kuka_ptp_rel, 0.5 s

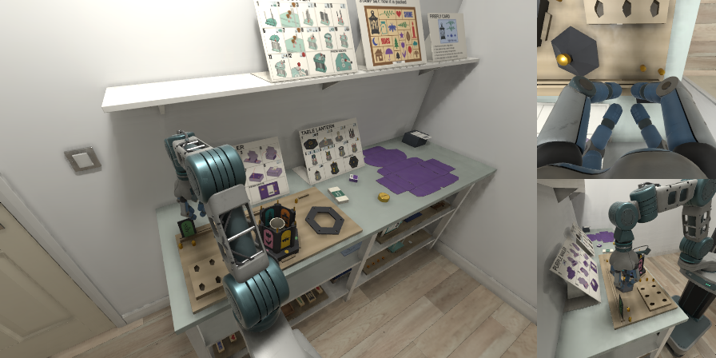R joints 12 -7 22 88 1 71 -38, 633 -69 177, -1 0 -100, 84 54 -1, 26, tips 0 -22 157, 22 0 158, 0 22 157, -22 0 157. Torso joints 583. Base. Camera 8 107 752, 63 -52 -58, -64 -77 0

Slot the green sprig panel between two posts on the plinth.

PTP_REL {A1 -3.09, A2 -0.16, A3 10.26, A4 -7.22, A5 -0.12, A6 -3.02, A7 3.37}
GRIP(25.4)
